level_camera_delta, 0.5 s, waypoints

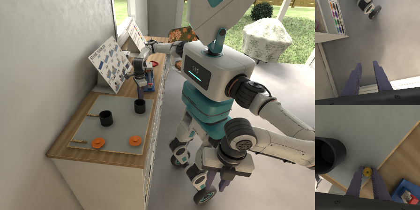R -97 727 937, 0 100 0, -40 0 91, 23. L 201 572 274, 0 100 0, 99 0 -17, 32. Base. Camera 750, 1 64 77, 100 -2 0

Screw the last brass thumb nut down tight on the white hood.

R506444551499474500477 L500500500 B500500500
